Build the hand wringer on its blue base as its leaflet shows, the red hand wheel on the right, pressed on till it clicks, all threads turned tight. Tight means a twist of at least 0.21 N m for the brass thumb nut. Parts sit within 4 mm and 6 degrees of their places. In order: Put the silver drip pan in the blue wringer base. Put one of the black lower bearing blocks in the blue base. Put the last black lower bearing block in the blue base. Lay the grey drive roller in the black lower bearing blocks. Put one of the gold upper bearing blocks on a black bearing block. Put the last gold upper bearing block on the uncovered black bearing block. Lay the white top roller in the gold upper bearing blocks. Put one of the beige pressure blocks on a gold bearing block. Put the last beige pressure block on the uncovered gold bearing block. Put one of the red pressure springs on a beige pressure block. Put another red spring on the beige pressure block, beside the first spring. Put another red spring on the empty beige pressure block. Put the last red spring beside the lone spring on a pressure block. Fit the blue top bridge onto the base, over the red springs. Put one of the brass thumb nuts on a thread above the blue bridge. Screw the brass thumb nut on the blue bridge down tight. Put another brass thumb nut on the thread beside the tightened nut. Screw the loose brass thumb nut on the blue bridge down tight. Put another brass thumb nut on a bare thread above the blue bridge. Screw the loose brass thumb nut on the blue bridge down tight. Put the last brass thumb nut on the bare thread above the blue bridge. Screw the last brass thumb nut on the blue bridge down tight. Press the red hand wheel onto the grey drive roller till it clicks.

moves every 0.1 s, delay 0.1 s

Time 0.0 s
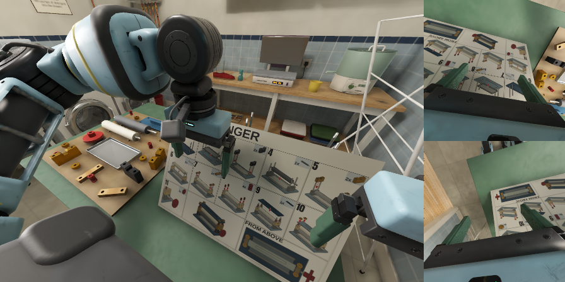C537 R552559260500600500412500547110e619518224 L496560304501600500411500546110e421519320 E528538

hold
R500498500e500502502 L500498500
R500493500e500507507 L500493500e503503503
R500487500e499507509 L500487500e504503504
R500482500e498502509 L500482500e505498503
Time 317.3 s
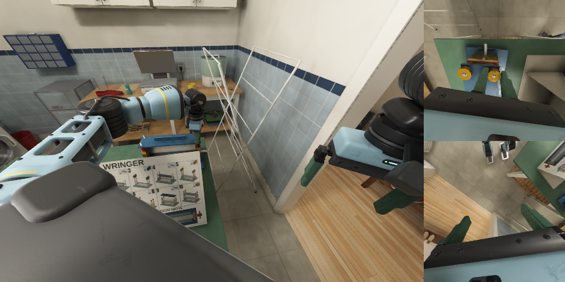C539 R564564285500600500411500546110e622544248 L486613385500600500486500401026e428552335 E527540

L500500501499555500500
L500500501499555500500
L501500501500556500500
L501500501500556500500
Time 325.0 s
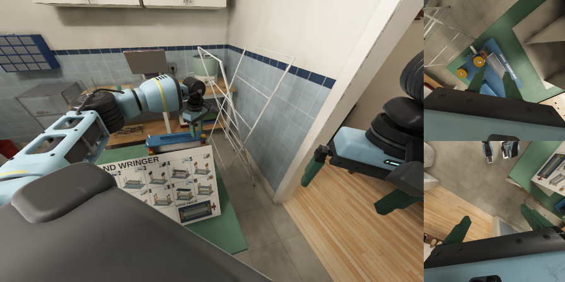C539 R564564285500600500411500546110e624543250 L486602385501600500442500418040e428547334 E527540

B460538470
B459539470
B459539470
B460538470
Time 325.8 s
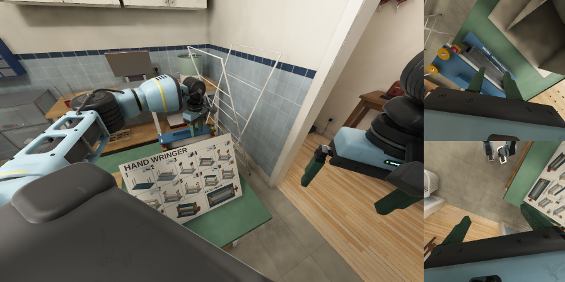C539 R564564285500600500411500546110e624543250 L486602385501600500442500418040e428547335 E527540

B471527479
B475523481
B479519484
B484515488
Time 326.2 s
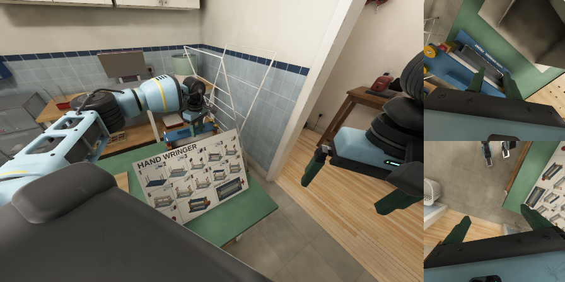C539 R564564285500600500411500546110e624543249 L486602385501600500442500418040e428547335 E527540

B489510492
B494505496
hold
hold
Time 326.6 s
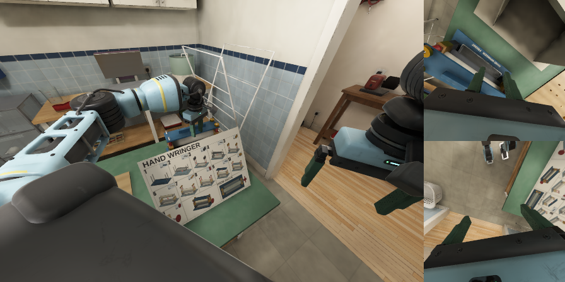C539 R564564285500600500411500546110e623543248 L486602385501600500442500418040e427547334 E527540

hold
hold
hold
hold
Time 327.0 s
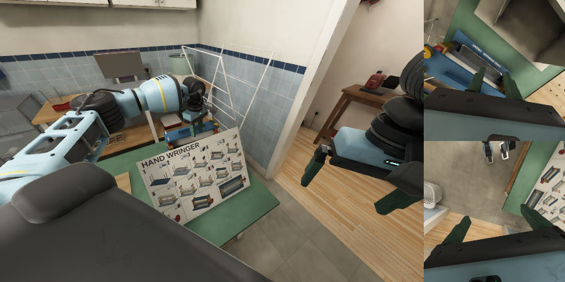C539 R564564285500600500411500546110e622543248 L486602385501600500442500418040e427547334 E527540

hold
hold
L490502495500498500500
L479504490500496500500
L466507484500495500500
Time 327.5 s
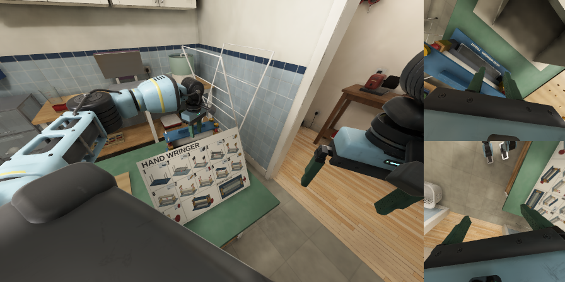C539 R564564285500600500411500546110e622543247 L483602383501600500444500417040e425547334 E527540

L457509479500494500500
L451511477499494500500
L451512476499495500500
L451512476500496500500
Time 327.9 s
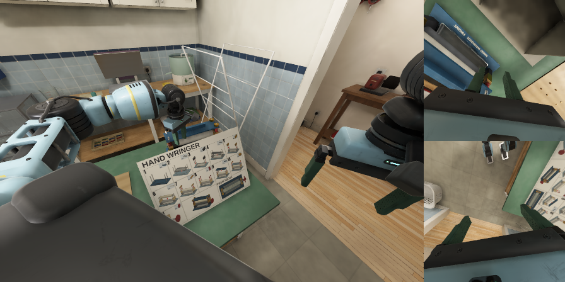C539 R564564285500600500411500546110e622543248 L465606375501600500451500413040e407549327 E527540

L450512476500496500500
L450511476499495500500
L451511476499495500500
L451512476499496500500
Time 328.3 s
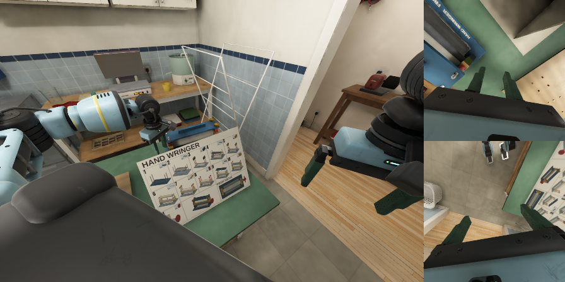C539 R564564285500600500411500546110e622543248 L443611365501600500457500410040e388550314 E527540

L451512477499496500500
L450512477500496500500
L450512477500495500500
L450512476499495500500
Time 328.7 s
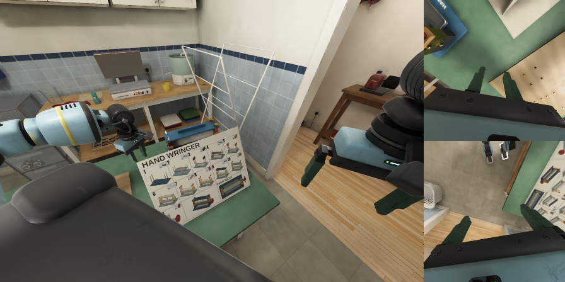C539 R564564285500600500411500546110e622543247 L422617355501600500463501407040e374550298 E527540

L451512476499496500500e480497459
L451512477500496500500
L451512477500495500500
L450512476500495500500
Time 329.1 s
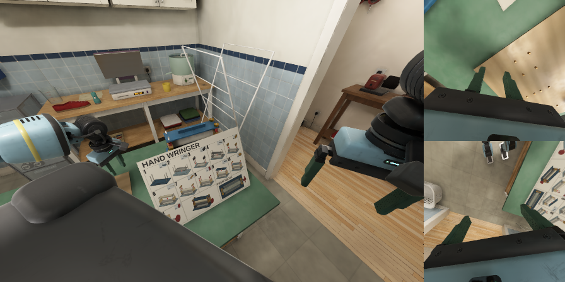C539 R564564285500600500411500546110e622543248 L400622345501600500469500405040e366548281 E527540

L450511477500495500500
L450512477499495501500e494498469
L450512477499496501500e495500470
L450512478500496500500
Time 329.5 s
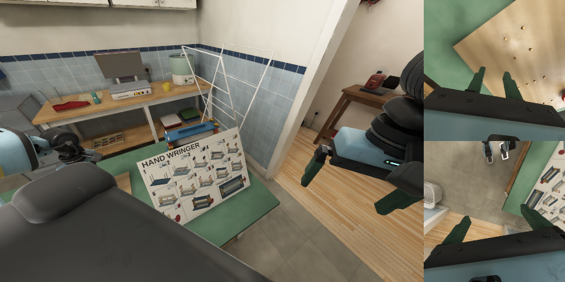C539 R564564285500600500411500546110e622543247 L379627335500600500476500403040e362546266 E527540

L450511478500495500500
L450512477500495500500
L450512478500495500500e500503483
L450512478500495500500e500506486
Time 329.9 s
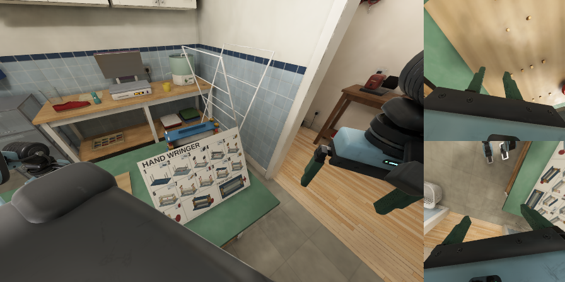C539 R564564285500600500411500546110e622544248 L357632326501600500483500401040e361545257 E527540

L450512478500495500500e500506490
L450512478500495501500e499508495
L450513477500495501500
L451513478500495501500
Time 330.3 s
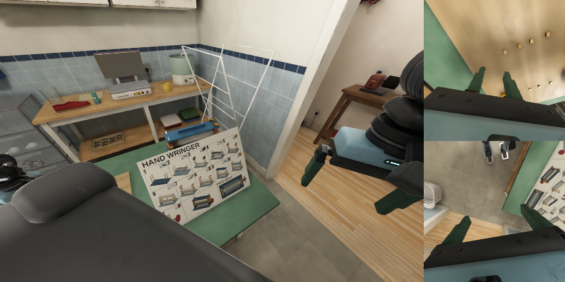C539 R564564285500600500411500546110e622543248 L335638317501600500490500400040e361548252 E527540

L451513479500495500500
L454513480500495500500
L458513482500495501500
L468511486500496501500
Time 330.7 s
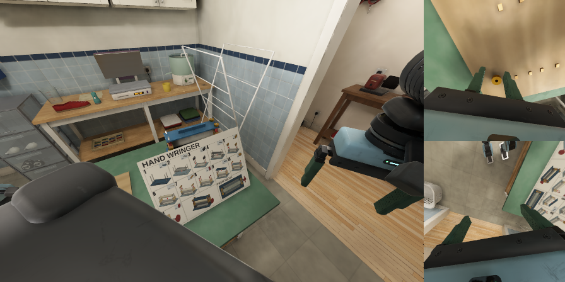C539 R564564285500600500411500546110e622544248 L315643308501600500498500400040e361554255 E527540

L480508492500497501500
L491505497
hold
hold
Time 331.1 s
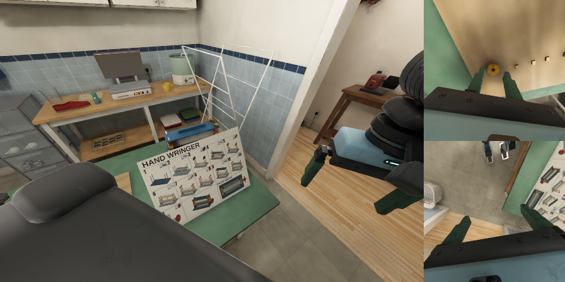C539 R564564285500600500411500546110e622543248 L307646305500600500502500400040e362560260 E527540

hold
hold
hold
L502505501500499500500
L503510502501498500500
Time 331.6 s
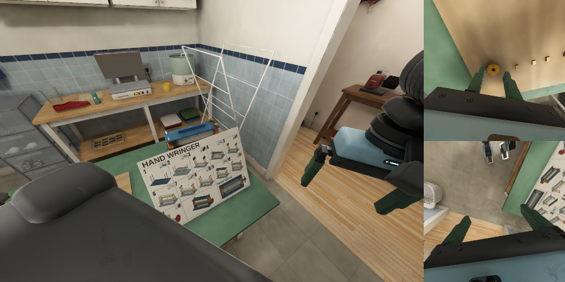C539 R564564285500600500411500546110e622543248 L307647305500600500502500400040e362560260 E527540

L503511503
L501510501
hold
hold
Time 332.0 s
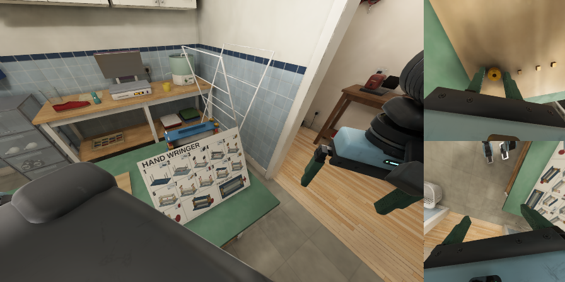C539 R564564285500600500411500546110e622543248 L308651305500600501503501400040e363563261 E527540

L500500500
L500500500500500500476
hold
hold
hold
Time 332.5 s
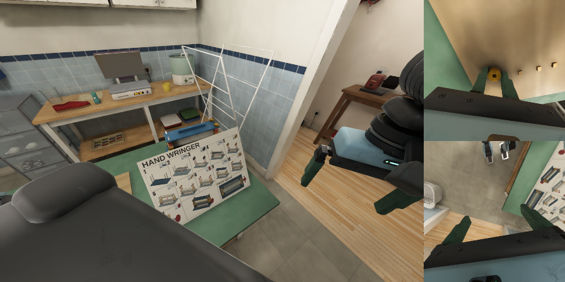C539 R564564285500600500411500546110e622543248 L308651306500600501503501400027e363563261 E527540

L500495500
L500484500
L500472499e496484488
L500463499
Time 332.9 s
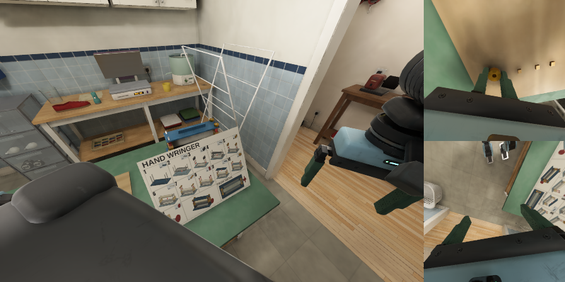C539 R564564285500600500411500546110e622543248 L308648306500600501503501400026e362560260 E527540

L500463500
L500472501
L500484501
hold
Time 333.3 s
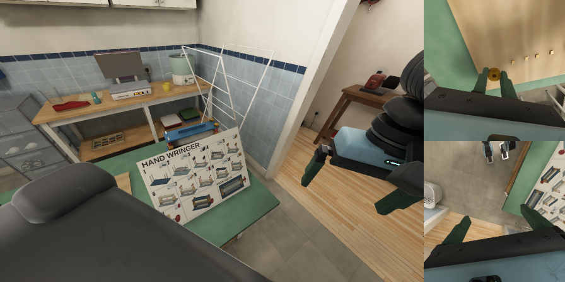C539 R564564285500600500411500546110e622543248 L308634305500600501503501400026e361552255 E527540

hold
hold
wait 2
B501499501
B504496506
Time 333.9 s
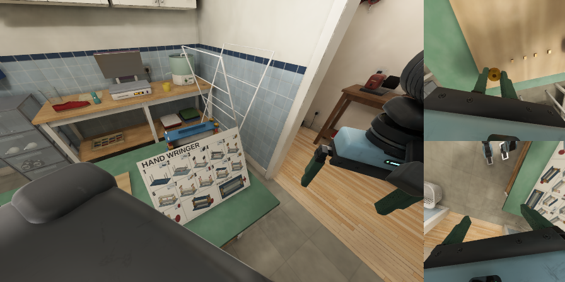C539 R564564285500600500411500546110e622543247 L308632305500600501503501400026e361551255 E527540

B512490517
B520483529
B528477540
B534472548
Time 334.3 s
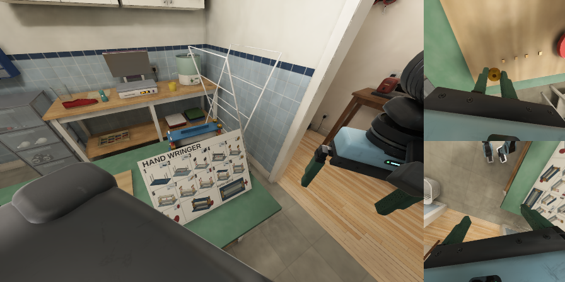C539 R564564285500600500411500546110e622543245 L308633306500600501503501400026e360551256 E527540

B538469553
B540468556
B539469555
B536472551
